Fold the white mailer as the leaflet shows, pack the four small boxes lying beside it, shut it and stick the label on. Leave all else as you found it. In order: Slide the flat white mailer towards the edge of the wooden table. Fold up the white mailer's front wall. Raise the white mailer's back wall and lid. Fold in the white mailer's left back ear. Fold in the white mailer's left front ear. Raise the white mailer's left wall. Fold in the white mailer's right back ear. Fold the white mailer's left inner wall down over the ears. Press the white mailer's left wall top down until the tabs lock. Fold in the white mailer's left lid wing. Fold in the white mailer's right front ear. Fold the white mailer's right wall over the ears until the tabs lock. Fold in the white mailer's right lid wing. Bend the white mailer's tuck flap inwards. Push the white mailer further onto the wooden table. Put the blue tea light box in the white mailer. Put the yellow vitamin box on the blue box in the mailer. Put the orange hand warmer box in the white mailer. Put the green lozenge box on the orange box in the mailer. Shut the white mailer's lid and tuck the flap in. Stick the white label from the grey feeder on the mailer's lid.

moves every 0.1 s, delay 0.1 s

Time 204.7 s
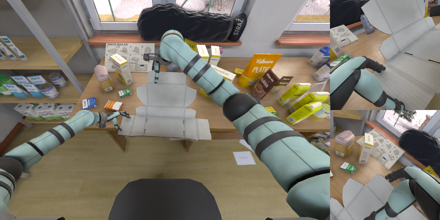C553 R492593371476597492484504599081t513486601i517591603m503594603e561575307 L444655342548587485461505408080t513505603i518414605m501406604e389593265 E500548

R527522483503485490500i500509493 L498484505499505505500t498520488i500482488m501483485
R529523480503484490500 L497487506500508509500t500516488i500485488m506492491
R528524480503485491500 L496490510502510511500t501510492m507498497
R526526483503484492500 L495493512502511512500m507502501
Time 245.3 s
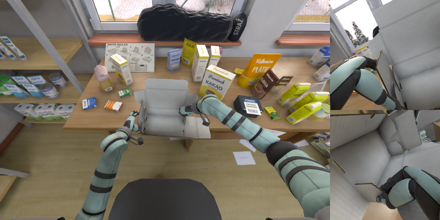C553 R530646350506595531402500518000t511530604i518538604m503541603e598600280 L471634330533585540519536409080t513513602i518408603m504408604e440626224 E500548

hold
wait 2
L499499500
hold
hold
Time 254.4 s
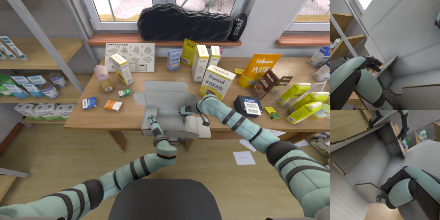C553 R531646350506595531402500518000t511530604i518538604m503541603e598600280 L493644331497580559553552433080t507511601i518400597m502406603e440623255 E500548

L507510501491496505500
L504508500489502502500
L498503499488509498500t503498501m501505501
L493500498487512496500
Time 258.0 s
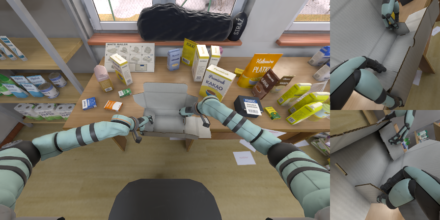C553 R531647348505595532402500518000t510530604i518538604m504541603e599600278 L478646328506600501444504417068t514496605i518420606m504411604e396591277 E500548

L493499505499518504500t499505499i500503500m499507501
L496500506499518502500t499507498i500508501m499511501
L498500507500519501500
L498500507500519500500i500504500m500507501
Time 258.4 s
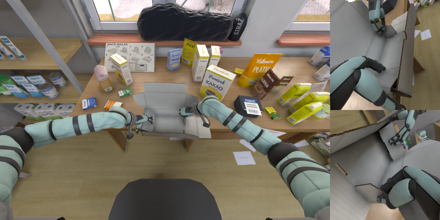C553 R531647348506595532402500518000t510530604i518538604m504541603e599600277 L475646331500600499423500436080t513508603i518418605m503412604e395582283 E500548

L498501507500518500500t500502500i501500500m500502501
L498501508500518500500t500493502i500504501m500502501
L499500508500518500500
L499500507500518501500
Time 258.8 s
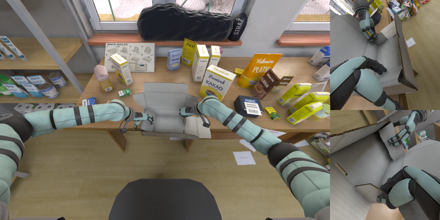C553 R531647348506595532402500518000t510530604i518538604m504541603e599600277 L475647334501600500408500461080t512512602i518421606m504416605e397575289 E500548

L499500507500519501500t500493502i500506500m500506500
L499500507500519500500t500494502
L499501506500516500500i499506500m500505500
L499501505500513501500t500496501i499505500
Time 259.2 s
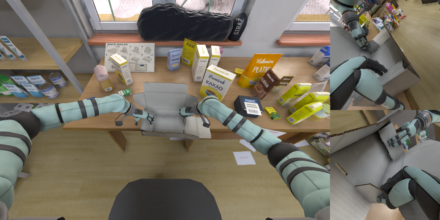C553 R531647348505595532402500518000t510530604i518538604m504541603e599600277 L474647337500600499401500488068t513504605i518424606m504421605e401576292 E500548

L500502502501508501500m500502500
L501503501502503501500
L501504500502500502500i500505500m500502500
L501504499t500499500
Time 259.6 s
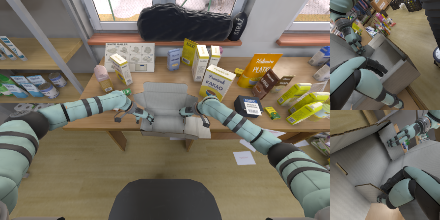C553 R531647348505595532402500518000t510530604i518538604m504541603e599600277 L474648339500600501400500502062t513500606i518427606m504424605e404578293 E500548

L502503500502500502500
L501504500502500503500t500498500i500503500m500502500
L501505499502500503500
L501505499503500503500t500498500i499503500m500502500
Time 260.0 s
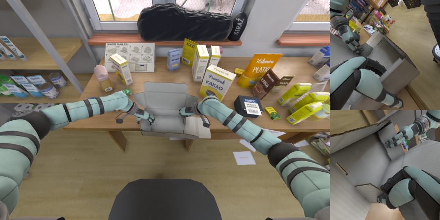C553 R531647348506595532402500518000t510530604i518538604m504541603e599600277 L475650339497600503400497502058t513499606i518430606m504425606e405578294 E500548

L501504499503500503500m500502500
L501504499503500503500t500498500i500503500
L501506499503500503500m500502499
L502509498502500502500t500498499
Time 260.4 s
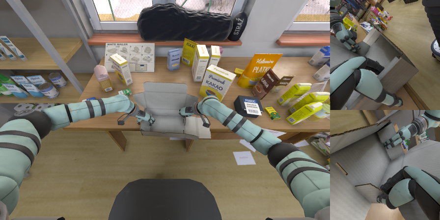C553 R531647348505595532402500518000t510530604i518538604m504541603e599600277 L475652339492599508400492501054t513496606i517433606m504428606e406578294 E500548

L502508498501500502500i500502499
L500503499501500503500t500499499i500503499m500501500
L498500500501500504500t500498499m500502500
L497500500500500504500t500497500i500506500m500504500
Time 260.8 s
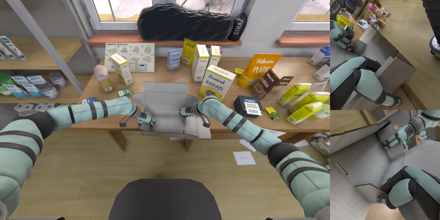C553 R531647348505595532402500518000t510530604i518538604m504541603e599600277 L476655339489599510401489501051t513495605i518433605m504429605e407579294 E500548

L496500500500500504500t500495500i500508500m500504500
L496500500500500504500t500494500i500511499m500505500
L495501500500500504500t500493500m500505500
L496501499500500503500t500492499i499512499m500506500
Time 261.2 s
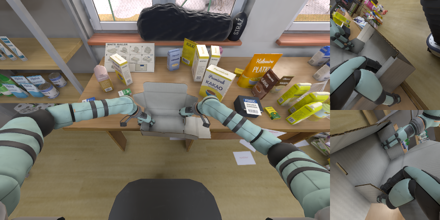C553 R530647348505595532402499518000t510530604i518538604m504541604e598600278 L475655339484598510401484501045t513490605i518434605m504432605e407577296 E500548

L496501499500500503500t500491498i499513498m500507499
Lt500494499i500512499m500507500
Lt500499500
Lt500500501m500504500
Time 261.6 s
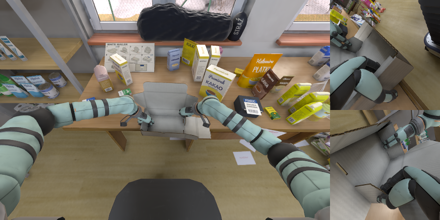C553 R530647348505595532402500518000t510530604i518538604m504541604e598600277 L474655339481598510402481501028t513481604i517441605m504439605e408577296 E500548

Lt500499500i500508499m500504500
Lt500497500i500508499m500504500
Lt500497499i500509499m500504499
Lt500497499m500504499
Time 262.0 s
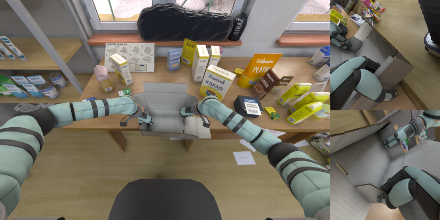C553 R530647348505595532402500518000t510530604i518538604m504541604e598600277 L474655339481598510402481501024t513481604i518444605m504443605e408577296 E500548

Lt500497499i499509498m500505499
hold
hold
R501506500
R501506502
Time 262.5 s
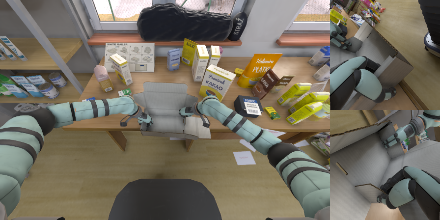C553 R530647348505595532402499518000t510530604i518538604m504541604e598600277 L474655339481598510402481501019t513477603i517446606m504445605e408577296 E500548

R501506502
hold
hold
L497499501500501498500
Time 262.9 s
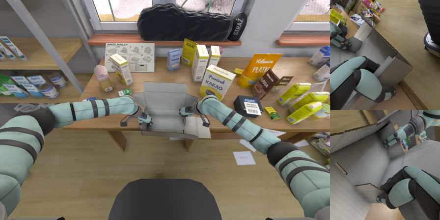C553 R530647349505595531402500518000t510530604i518538604m504541603e598600279 L474655339481598510402481501018t513477603i517446606m504446605e408577297 E500548

L497499502500501497500
L497499502500501497500
R501506501 L497499501500501497500
L497499501500501498500t500499500
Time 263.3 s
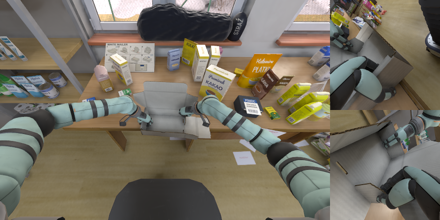C553 R530647349505595531402500518000t510530604i518538604m504541603e598600278 L474655340485598510401484503018t513477603i517447605m504446605e407578296 E500548

Lt500498500i500508498m500503499
L498499500t500497500i500509498
Lt500495500i500511498m500505499
Lt500494499i500512497m500506499
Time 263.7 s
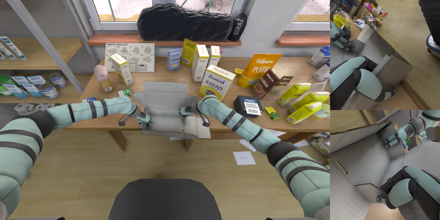C553 R530647349505595531402500518000t510530604i518538604m504541603e598600279 L474655340487599510401486503016t513475603i517447606m504446605e407578295 E500548

Lt500493498i500513496m500506498
R500499500500500500500 L500499500t501492498i500513496m500506498
Lt501491497i499512496m500506498
Lt501490497i499511496m500504499
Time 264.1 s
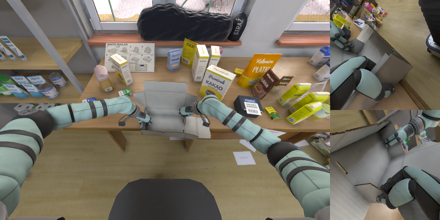C553 R531646349506595532402500518000t511530604i518538604m504541604e598600278 L474655340486599510401486503008t513472603i518453605m504451604e407578295 E500548

Lt500488496m500504499
Lt501487496i500511496
R500503499 Lt501485495i499512496m500504499
R501505499 L500497500t501484494i499513495m500505498
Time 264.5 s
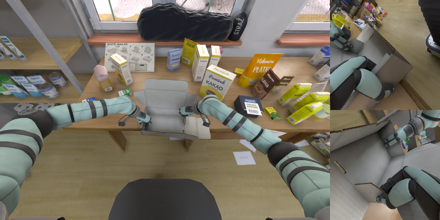C554 R531646349506595532402500518000t511530604i518538604m504541604e598600278 L474655339486599510401486504005t513472603i518455605m503453604e407578294 E500548

R502508499498501500500 L500497500501500500500t501482493i498514494m500506498
Lt502481493i499515494m501507498
L500499500t502480492i500516493m501507497
Lt503479492i502517493m501508497
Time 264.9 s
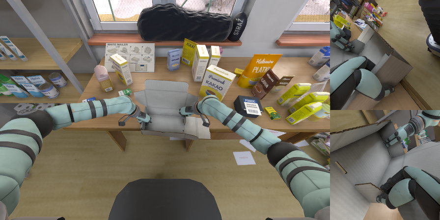C553 R531647349506595531402499519000t511530604i518538604m504541603e598600278 L474654340487598511401486503004t512472603i514455605m503454605e407578295 E500548

Lt503478490m500508496
hold
Lt503476489i499518491
hold
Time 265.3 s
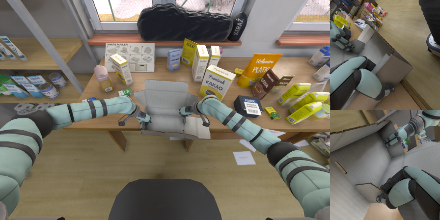C553 R531647349505595531402499519000t511530604i518538604m504541603e598600278 L474654340487598511401486503004t513472603i518455606m503454605e407578295 E500548

R500499500500500500500 Lt503474488i498520490m501509495
hold
Lt503472487m501510495
Lt504471486i498520490
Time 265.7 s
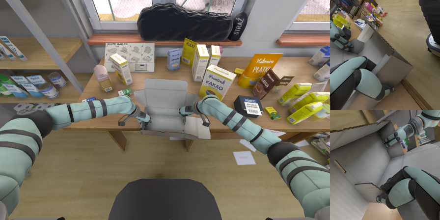C554 R530646349505595532402499519000t511530604i518538604m504541604e598600277 L474654339487598511401486503004t513472603i518456606m503455604e407578294 E500548

Lt504470485i498521489
hold
R500499499500500500500 Lt504469483i498522488m502511494
hold
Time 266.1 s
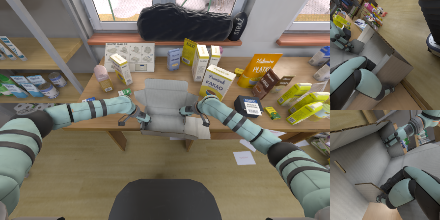C554 R530646349505595532402499519000t511530604i518538604m504541604e598600278 L474654339487598511401486504004t513472603i517456606m502455605e406578294 E500548

R500499499 Lt505467481i498523487m503512493
hold
Lt505465480i498524486
R500498499500500500500
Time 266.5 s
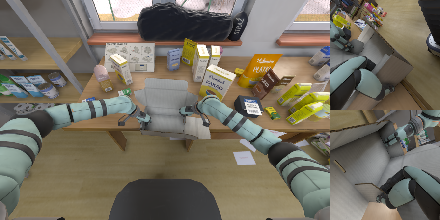C554 R531646349505594532402499519000t511530604i518538604m504541604e599600277 L474654339487598511401486504003t513472603i518456606m503455604e406578294 E500548

hold
hold
hold
R500501499t504523490i498485492m500493496
R501506498498500500500t501504499i500497499m500499499
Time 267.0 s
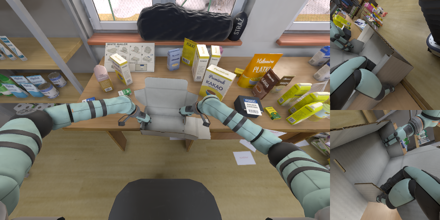C554 R531646349505594533402499519000t511530604i518538604m504541604e599600277 L474654339487599511401486504003t513472603i517456606m504455604e406578294 E500548

R502509498497500499500t500499500i500501500m500501500
Rt500499500i500501500m501502500
R501505501499500500500t501499500i500504501m500503501
Rt501499499i500505500m500503500
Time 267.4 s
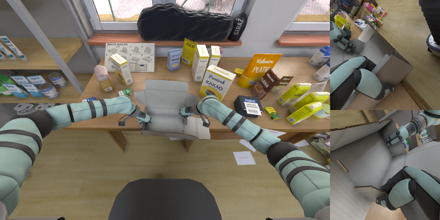C553 R531648349506595531402500519001t510527604i517537604m503542604e598600278 L474654340487598511401486503003t513472603i517456606m504455604e407578295 E500548

Rt502495500i501515501m500509501
Rt503493500i501519501m500510501
Rt502495501i500513501
Rt501500501m500505501
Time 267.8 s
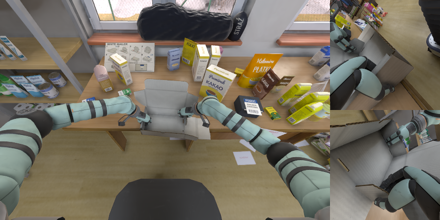C554 R531648349506595530402500519018t512522604i518552605m503551605e598600277 L474654339487598511401486504003t513472603i517456606m504455604e406578294 E500548

Rt500503500
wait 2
R500498499
R500496499
R500490497
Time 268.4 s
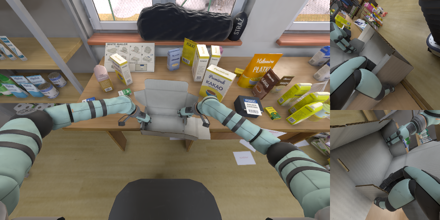C554 R531648349506595530402500519019t512524604i518555605m503554605e598600277 L474654339487598511401486504003t513472603i517456606m504455604e406578294 E500548

R500484496
R500478495
R498475494500500501500
R494477493499501503500
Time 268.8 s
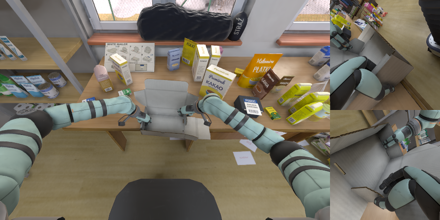C554 R531642347506595530402500519018t512524604i518555605m503554605e600598278 L474654339487598511401486504003t513472603i517456606m504455604e406578294 E500548

R489481490499502507500t500504500i500496500m500495500 L499499500500500497500
R482487487498503513500i500495500 L498500502499501490500
R477491485498504517500t500504500i500495500m500494500 L497501503499502487500
R475492483498505518500t500504500i500495500m500494500 L497502502500501490500
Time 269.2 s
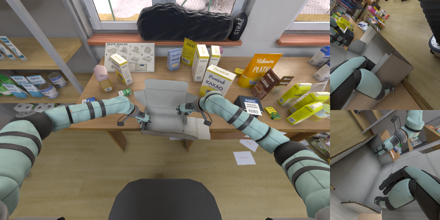C554 R526634343496596529403489522013t512526604i518552605m503551606e602598277 L474655340494599510400493504003t513471603i517456606m504455604e405580292 E500548

R475493483497505518500t500504500i500495500m500494500 L498503501501500494500
R475493484497505518500t500504500i500495500m500494500 L499506500501500497500t506467481m500513492
R475494485498505518500t500504500i500494500m500495500e486521481 L499508500500500499500
R475494485498504517500t500504500e484522479 L499511500
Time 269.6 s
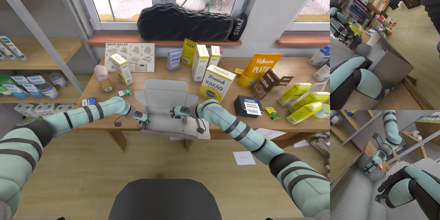C553 R514631337472592526412465530003t512530604i518547606m503545606e599606270 L473655341505599511400505505003t513471603i517456606m504455604e405585290 E500548

R474495487498504516500t500504500 L499512499499500500500t504468482i498526484m498512494
R471498490498503513500t500504500 L499512499
R468502494499502509500t501506498i500494498m500498498
R466506498499501505500t502518492i499486494m501494496
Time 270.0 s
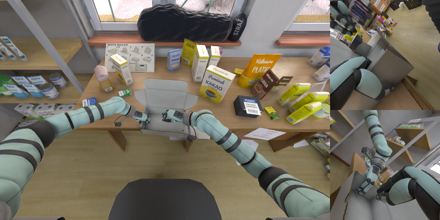C553 R501629332452584526424446537000t512534605i518543606m503542606e590615263 L473656342506599511400506505002t514471603i518456605m507455604e405585291 E500548

R464507501t502514494i499489495m501495497
R463508502t501508497i500493497m500498499
R463509502t501501499i502497499m499500500
R465509502i500498499
